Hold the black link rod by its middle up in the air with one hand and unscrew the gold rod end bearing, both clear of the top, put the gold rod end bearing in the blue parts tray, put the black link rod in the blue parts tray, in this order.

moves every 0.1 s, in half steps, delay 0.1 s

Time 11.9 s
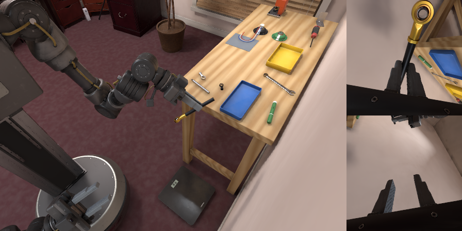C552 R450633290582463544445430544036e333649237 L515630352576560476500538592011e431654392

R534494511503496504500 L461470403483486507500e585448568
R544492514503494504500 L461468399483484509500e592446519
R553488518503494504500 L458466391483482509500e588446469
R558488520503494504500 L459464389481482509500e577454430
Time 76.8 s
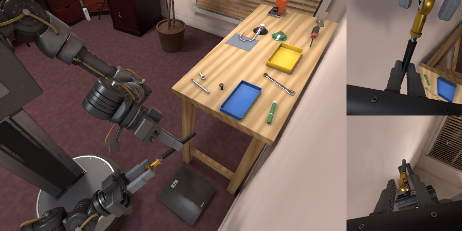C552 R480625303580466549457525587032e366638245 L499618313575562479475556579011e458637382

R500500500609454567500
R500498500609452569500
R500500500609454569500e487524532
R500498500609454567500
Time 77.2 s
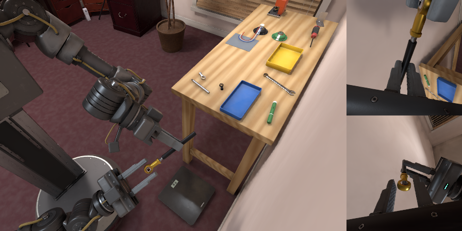C552 R481625303580466550440444558032e363643251 L499618313575562479475556579011e458637382

R498500502607454567500
R498500500609454569500
R500500500609454569500
R500498500609454569500e498512541
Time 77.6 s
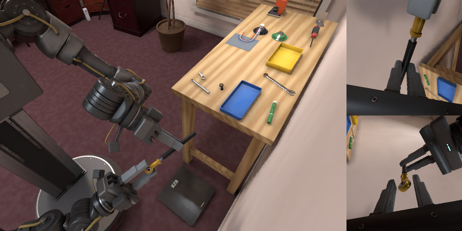C552 R481625303580466549469406486032e361647260 L499618313575562479475556579011e458637382

R500498500609454567500
R500500500587462554500
R500500500549478529500
hold
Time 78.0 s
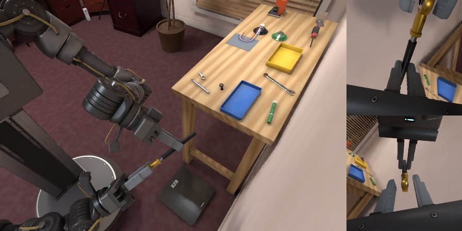C552 R481625303580466550515431429032e361648266 L499618313575562479475556579011e458637382

R500500500502500502500
hold
hold
R498498500500500498468
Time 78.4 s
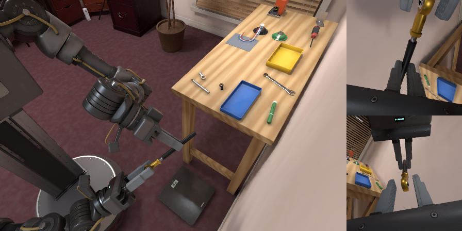C552 R481625303580466549517434427032e361649266 L499618313575562479475556579011e458637382

hold
R500500500500500500500
R500500500
hold
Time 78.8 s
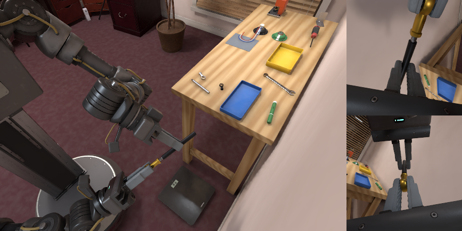C552 R481625303580466549517434427012e361649266 L499618313575562479475556579011e458637382

hold
R500500500493502497500
R500500500460516476500
R500500500422534453500
R500500500398544436500
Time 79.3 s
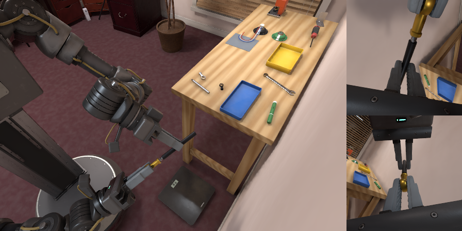C552 R481625303580466550506423437012e361648264 L499618313575562479475556579011e458637382

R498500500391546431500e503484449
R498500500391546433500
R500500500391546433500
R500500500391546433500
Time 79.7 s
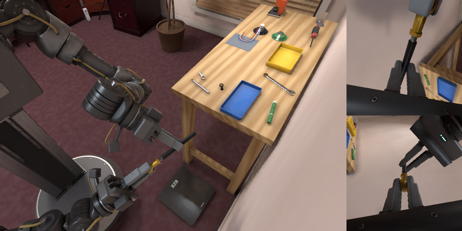C552 R481625303580466549458410506012e362645255 L499618313575562479475556579011e458637382

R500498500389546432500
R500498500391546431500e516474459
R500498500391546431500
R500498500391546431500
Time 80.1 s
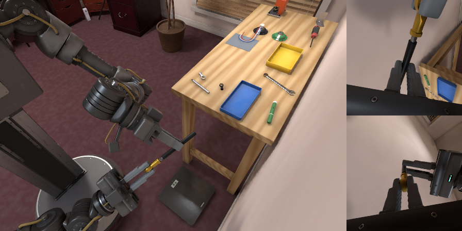C552 R481625303580466549440465572012e364640247 L499618313575562479475556579011e458637382

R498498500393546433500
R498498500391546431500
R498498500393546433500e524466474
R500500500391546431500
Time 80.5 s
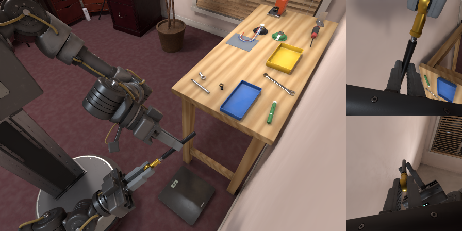C552 R481625303580466549468546583012e368635242 L499618313575563479475556579011e458637381

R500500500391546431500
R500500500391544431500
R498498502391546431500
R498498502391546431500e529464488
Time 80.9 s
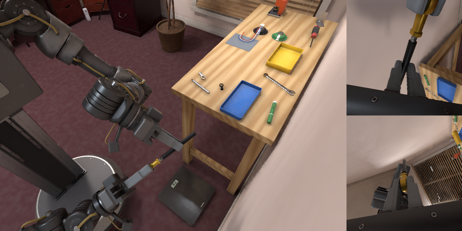C552 R481625303580466550520593532012e372629239 L499618313575563479475556579011e458637382

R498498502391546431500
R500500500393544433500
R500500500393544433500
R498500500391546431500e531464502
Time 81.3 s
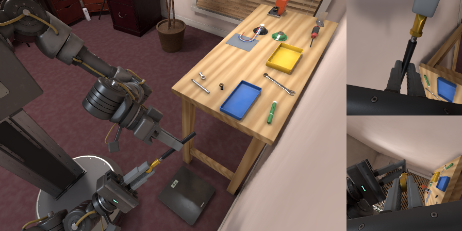C552 R480625303580466550557570457012e377622237 L499618313575563479475556579011e458637382

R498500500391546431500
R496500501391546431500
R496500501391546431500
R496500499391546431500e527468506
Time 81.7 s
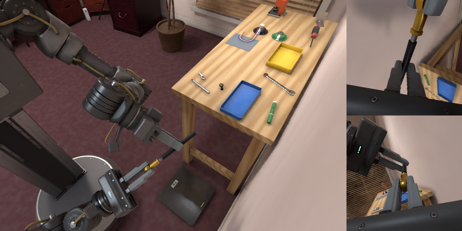C552 R480625303580466549551495414012e382616238 L499618313575562479475556579011e458637382

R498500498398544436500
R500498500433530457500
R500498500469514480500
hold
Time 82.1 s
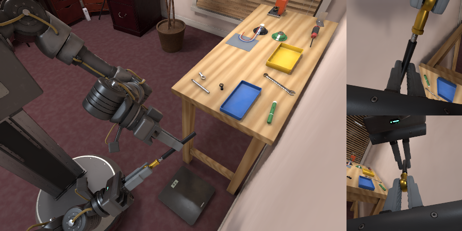C552 R480625303580466549518435426012e386612239 L499618313575562479475556579011e458637382

hold
hold
R493504497504498501500 L505498503
R489506494507496505500 L509496509
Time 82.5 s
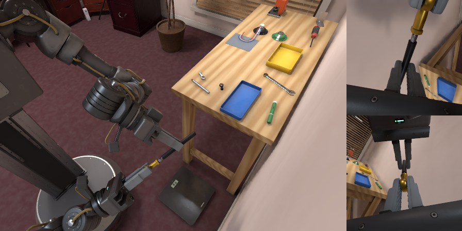C552 R480625302580466549517434427012e386612238 L499618313575562479475556579011e458637382

R482508488516492510500 L520496525504504497500
R480506487525490517500 L529502546509510495500
R483506492538484523500 L536514578517518491500
R491502495544482526500e474524488 L539524599523526489500
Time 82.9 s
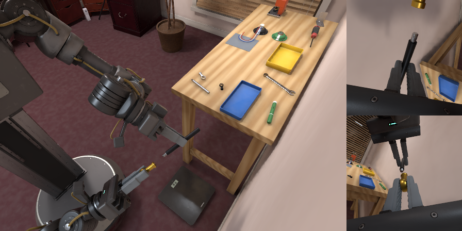C552 R476627300580466549526445421012e383614235 L504618319575562478480554582011e455640388

R496500499544480526500 L536530606526528486500
R498500498540482526500 L533530600526528484500
R498500498538484523500 L530528593526526484500
R498500498533486521500 L527526585522522487500
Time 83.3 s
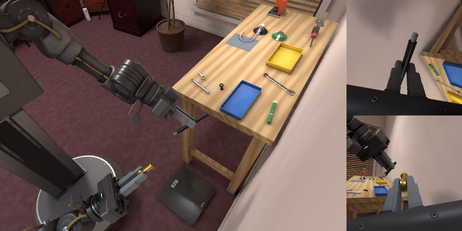C552 R476627300580466550543475413012e379617234 L511624338576559473500541591011e438651394

R498500500531488520500 L526524581521520489500
R500498500529488518500 L526524579521518489500
R500500500529488518500 L526526577521518489500
R500500498529488518500 L526528577523518491500e495480373
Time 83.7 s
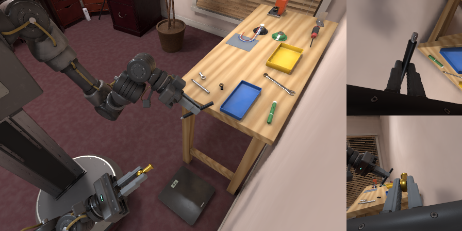C552 R476627300580466549552499415012e377619234 L515628353577557470517528595011e427655373

R500500500531486520500 L526528579521520491500e519460370
R500500500533486521500 L526532583523522491500e543448397
R500500500540482524500 L531538599525528494500e570450453
R500500500547480527500 L536546618530532500500e586462520
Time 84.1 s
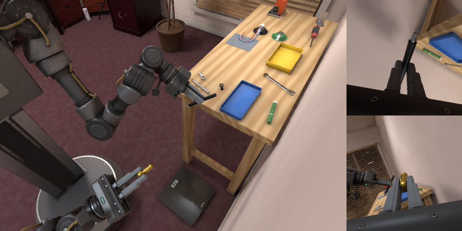C552 R476627300580466549558524422012e376621234 L520634369576556467532513594011e434646352

R500500502547480529500 L538550634529534508500e589478582
R501498504540482526500 L536550636527532518500e576486620
R498498502531486520500 L534550636526530526500e569484635
R498500498520492513500 L532548635527528530500e561476637
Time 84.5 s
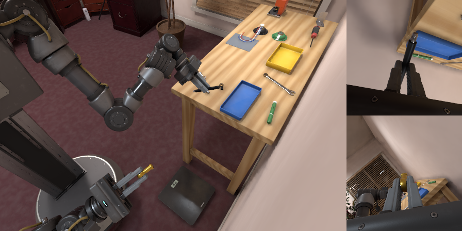C552 R476627300580466550560555441012e374623234 L528644393564567463551499586011e449643371

L530550637527528530500e556466633
L530550637527528530500
L530550637527526530500
L530548635527526530500
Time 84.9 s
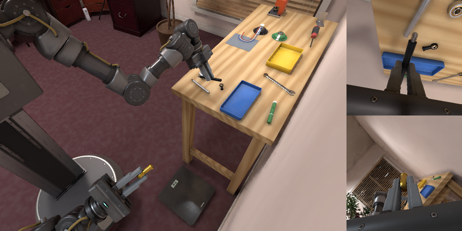C552 R476627300580466549559561446012e373624233 L534654419541584466568497574011e460634395

L529546625526524528500
L524544606522520523500
L517542572516514516500
L510540541509508509500
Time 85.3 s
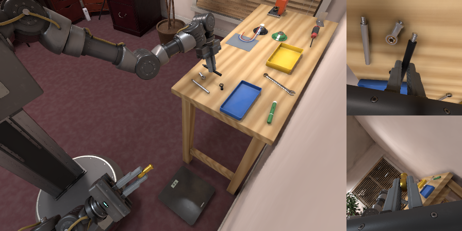C552 R476627300580466549559561446012e373624233 L539663442520594474578500562011e467620412

L505538518
L503534504
L502524498
R500498500 L500516498
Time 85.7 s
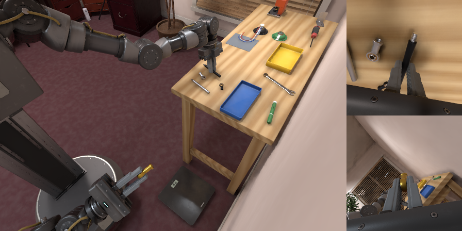C552 R476627300580466549559561446012e373624233 L540671446517596476580500560011e468618414

hold
hold
hold
hold
L500500498502500500521
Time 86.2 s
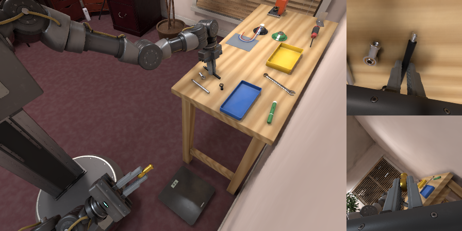C552 R476627300580466549559561446012e373624234 L540672445517596477580500560011e468619414

hold
L500500500500500500500
hold
hold
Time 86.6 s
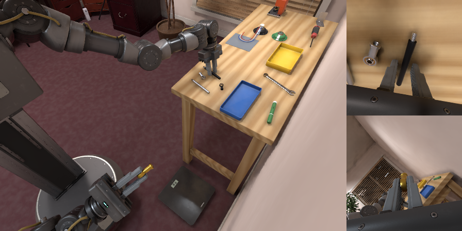C552 R476627300580466549559561446012e373624234 L540672445517596477580500560033e468618414

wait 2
L500494500
L500484498
L497472490502502498500
L491462477503506495500
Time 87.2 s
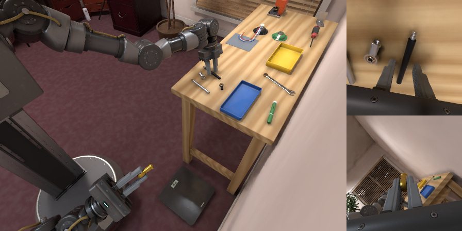C552 R476627300580466549559561446012e373624234 L540670445518596477580500560032e468619413

L481458450507514491500
L470460424510520484500
L458466395513526480500
L452472378515530476500
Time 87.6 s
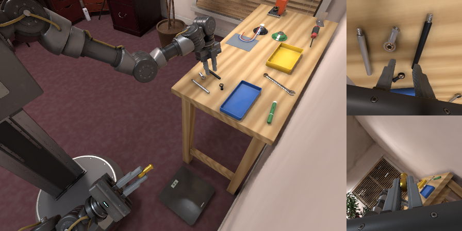C552 R476627300580466549559561446012e373624234 L535662432524595481586488550032e460632404

L450474370515534476500e427580428
L450476368515534476500e426568434
L450476370517534475500
L450476370517534475500
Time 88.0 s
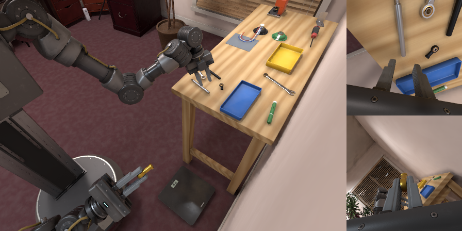C552 R476627300580466549559561446012e373624234 L526657408536592485591469529032e446646391

L450476366516534473500
L450474366514534474500
L448474366515534476500
L450472368515534478500
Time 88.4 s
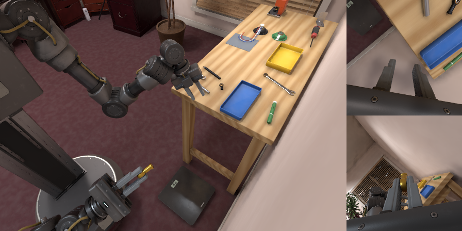C552 R476627300580466549559561446012e373624234 L516652383548586485588452505032e431654382

R505504503500496502500 L450474366515532480500e445522496
R511512508499494506500 L450474366515532478500e453518509
R523524519496488513500 L448474366515532478500e466512517
R535538529493482519500 L448474366513532480500e483506521
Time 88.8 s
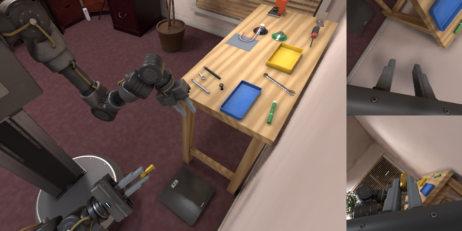C552 R478629301579469553559562448012e375623235 L506647359557581483579441482032e423658384

R546548536490476526500 L448474364513532480500
R552556539488474530500 L450474364513534480500
R552554539488474530500 L451476372513532480500
R546554538488476528500 L454476381512530482500
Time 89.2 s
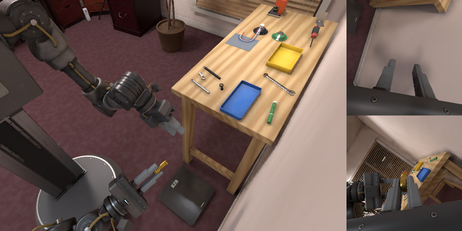C552 R487639309573487567555569453012e383618241 L496642334563574479565434462032e427656388

R537542529489480522500 L464482406510522486500
R525530521492486515500 L476486431507516491500
R514516510495492509500 L486494462503510495500
R507506505499498504500 L493498483500506498500
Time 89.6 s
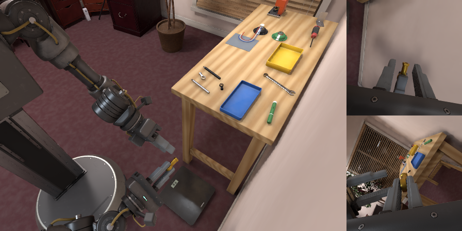C552 R493646313566498575552573455012e389615250 L490639320566571475555432451032e433653386

hold
R500498500
hold
hold
L510506497
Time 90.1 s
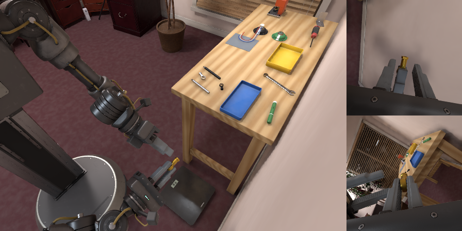C552 R493646313566499575551573455012e389615250 L490639319566571474554432451032e433654386

L518514495
L529524492
L535530491
L531526491
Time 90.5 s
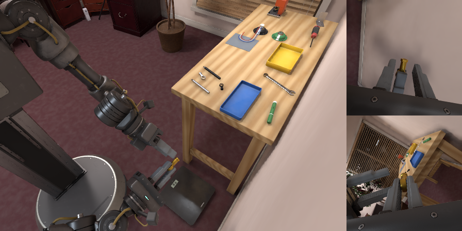C552 R493646313567499575552573455012e389615250 L494643318566571474554432451032e434653387

L519518493
L508508497
hold
hold
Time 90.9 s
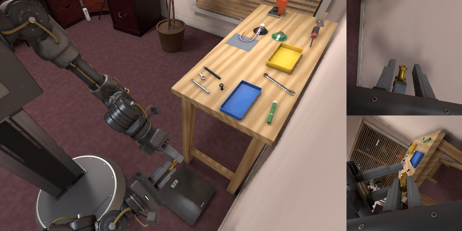C552 R493646313566499575552573455012e389615250 L498646317566571474554432451032e435653388

L500500500500500500468
hold
hold
hold
hold
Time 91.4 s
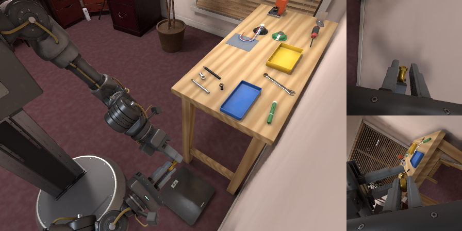C552 R493646313567499575552573455012e389615250 L498646317566571474554432451015e435653388

hold
hold
hold
R498500500500500500533
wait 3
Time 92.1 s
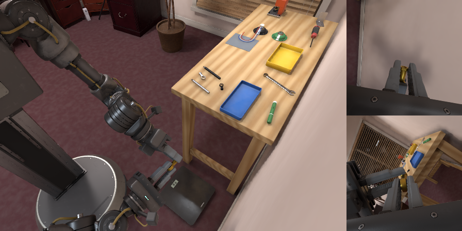C552 R493646313567499575551573455027e389615250 L498646317566571474554432451015e435653388

hold
hold
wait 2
R495500497 L503498504
R490500489 L508498511
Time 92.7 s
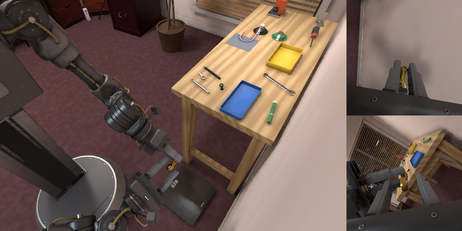C552 R493646313567499575552573455045e389615249 L498646317566571474554432451015e435653388

R478500475 L520498527502500502500
R463500457 L538500549507500505500
R453500444 L559506574512498512500
R449500441 L579516593517496520500
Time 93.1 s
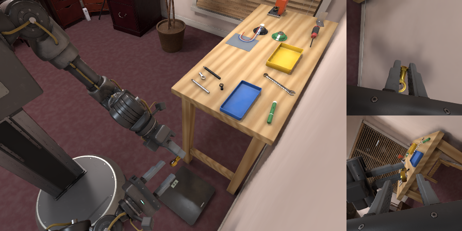C552 R488646308567499574551573455045e385615240 L503646323564573476555434449015e429655382

R454500450500498500500 L592524606522494525500
R466502463 L599528611524494527500
R481500479 L602526614526494526500
L602526616526494526500
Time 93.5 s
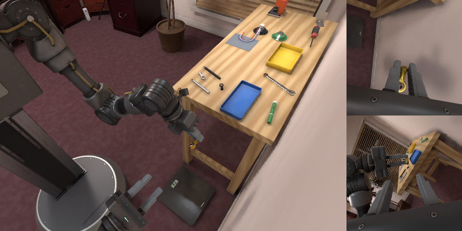C552 R480646299567499575551573455045e379614231 L520651342552585488566451443015e437651375

L600524615526494526500
L600524615526494524500
L602522616526494522500
L602522614526494522500
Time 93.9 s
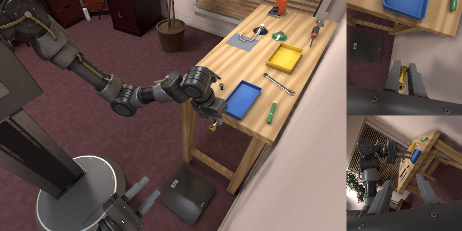C552 R479646298566499575552573455045e379614230 L539656363537593505575474439015e455639382

L599520609523496521500
L592518602523496519500
L576514588518496515500
L554508567514496510500
